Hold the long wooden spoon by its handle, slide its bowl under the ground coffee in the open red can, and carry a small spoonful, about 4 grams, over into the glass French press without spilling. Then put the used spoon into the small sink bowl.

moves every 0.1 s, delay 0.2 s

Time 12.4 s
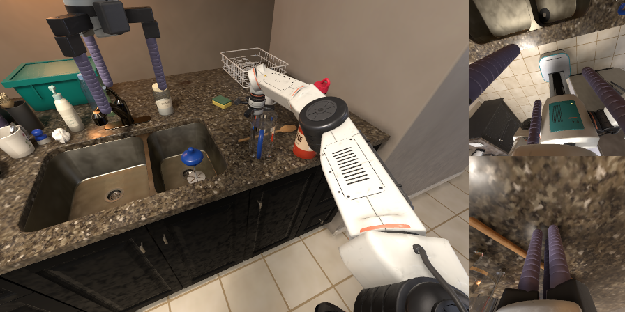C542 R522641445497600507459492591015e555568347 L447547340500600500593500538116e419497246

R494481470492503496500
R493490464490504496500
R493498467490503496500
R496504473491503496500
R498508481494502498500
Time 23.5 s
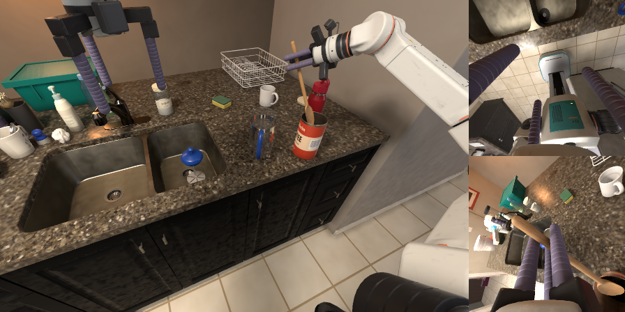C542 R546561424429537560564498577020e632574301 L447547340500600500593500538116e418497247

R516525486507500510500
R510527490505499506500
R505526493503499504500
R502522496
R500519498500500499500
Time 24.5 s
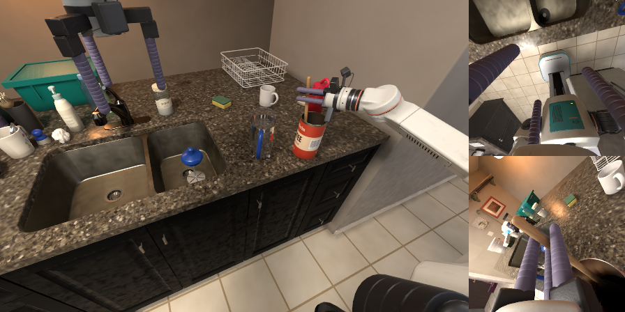C542 R555583417424519563564499577020e638585286 L447547341500600500593500538116e418497247

R497506501495500493500
R496505500495500493500
R496504500496500494500
R497503500496500494500
R498500500496500494500
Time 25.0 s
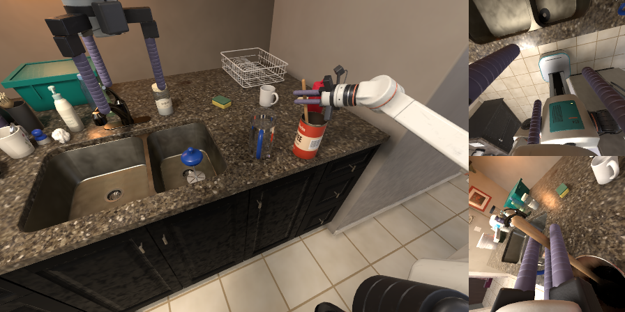C542 R554586418428534560563499577020e637582291 L447547340500600500593500538116e418497247

R498497500497501495500
R498495500497501496500
R496493501497500496500
R494491502496500495500
R492491503496500494500
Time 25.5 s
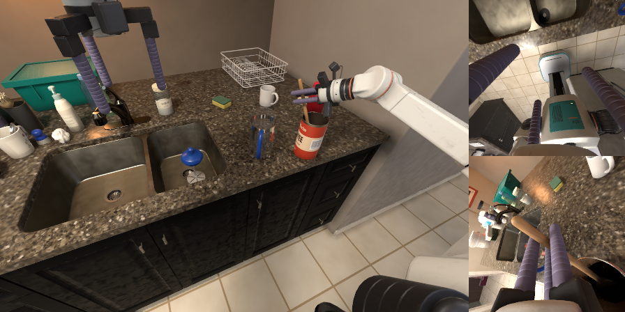C542 R553586419431544558564498577020e635579295 L447547340500600500593500538116e418497247

R491491505496500493500
R489492506495500493500
R488492507494500492500
R487494508493500490500
R485498509492500489500
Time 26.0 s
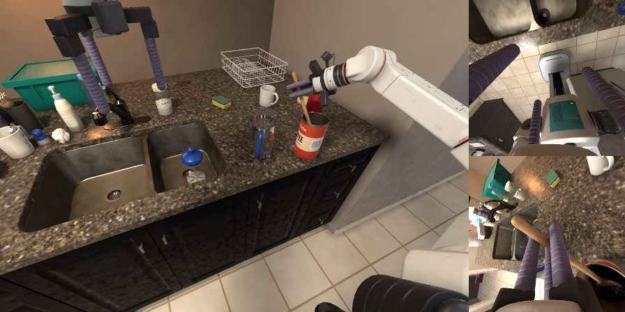C542 R548583422436554554563498577020e631574302 L447547340500600500593500538116e418497247

R485501509492501488500
R485503509491501488500
R486506508491500487500
R487510508491500487500
R489511507491500487500
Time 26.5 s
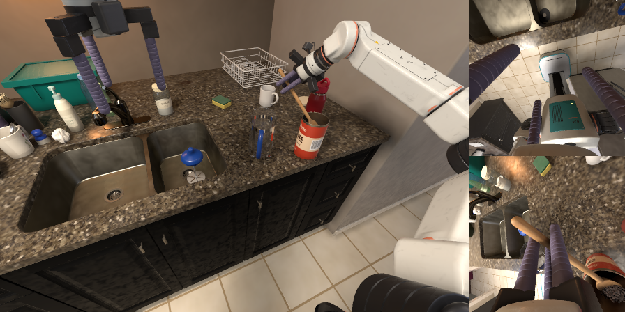C542 R540583429450576542563498578020e615560320 L447547340500600500593500538116e419497246

R490511505492500488500
R491507504494501490500
R492502504496501493500
R493499503497500495500
R493501503496500495500
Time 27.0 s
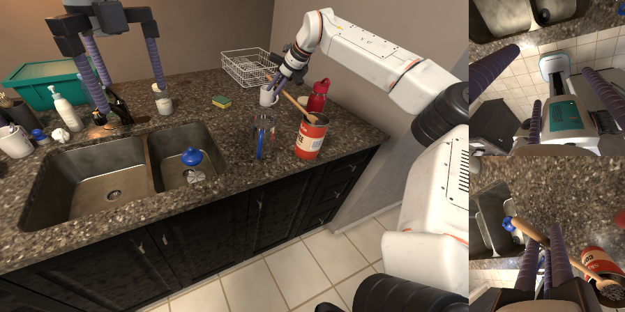C542 R535589433468590530562496578020e600551329 L447547340500600500593500538116e419497246

R493508503495500493500
R493514503493500490500
R495518502491500488500
R497520500490500486500
R500519498491500486500
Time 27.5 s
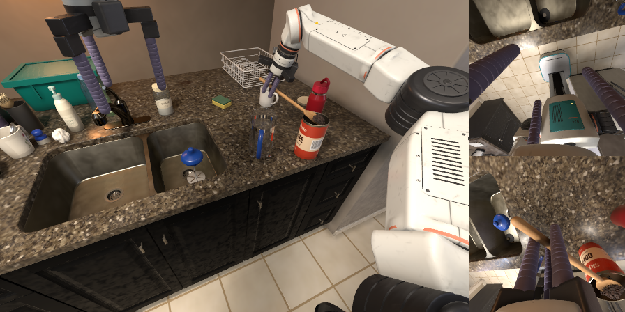C542 R531594436481596519562497579020e583548336 L447547340500600500593500538116e419497246

R502516496492500487500
R503511496494500490500
R502507496496500494500
hold
R500500498499500499500
